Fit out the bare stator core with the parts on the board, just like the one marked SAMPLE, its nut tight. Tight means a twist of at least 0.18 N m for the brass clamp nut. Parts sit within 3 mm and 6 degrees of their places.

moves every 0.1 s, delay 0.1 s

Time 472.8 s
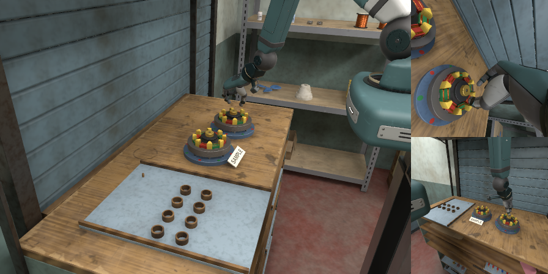C526 R529607547515592536409498541020t515522624i516570624m506543573e570476494

R499511500t500499500i499500500m500500501
R499509500t500499500i500501500
R500509500500500500500m500500501
R500508500
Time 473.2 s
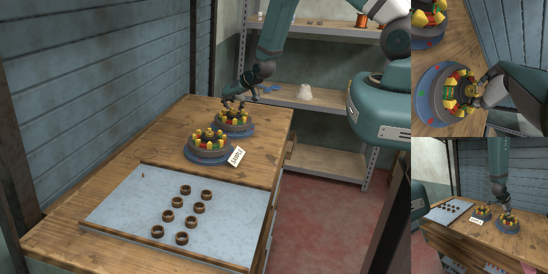C526 R528613548515589544405500532021t515522624i515571625m506544574e567481496

R500508500
R500507500
R500504500
hold
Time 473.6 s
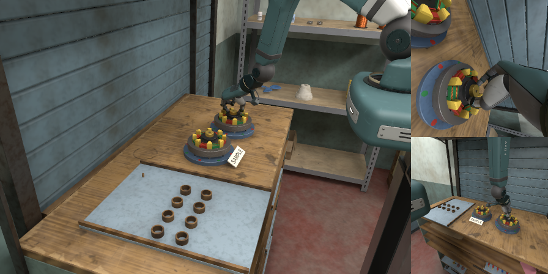C526 R528616548515589544405500532022t515521624i515572625m506544574e566484498

hold
Rt500504500i500496500
hold
Rt500504500i500495500
Rt500499500i499500500
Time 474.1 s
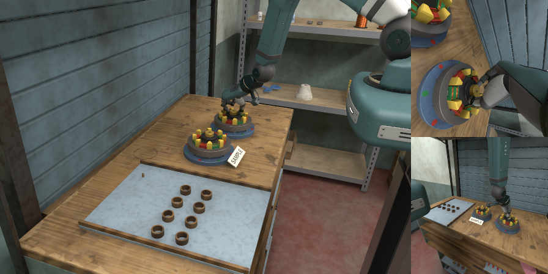C526 R528616548515589544405500532019t515522624i515570626m506543574e566484498

Rt501509499i501491498m500500499
Rt502519495i503481494m500500497
Rt503527492i504474491
Rm500500497
Rt502526492m500500497
Rm500500497
Rm500500497
R499501499499501500500
